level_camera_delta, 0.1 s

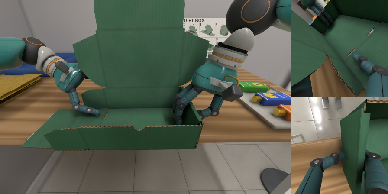R 121 215 257, -24 97 1, -97 -24 3, 10, tips 0 7 134, 12 34 150, -12 35 148. L -123 200 330, 81 56 -18, -53 57 -63, 69, tips 0 43 144, 12 -43 145, -12 -43 145. Base. Head 0 30. Camera 241, 0 50 87, 100 0 0

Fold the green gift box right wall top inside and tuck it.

R504501501500500505490t500510492i500486498m500489499 L499508498501500500514t500514500i500500501m500500500 B500500500
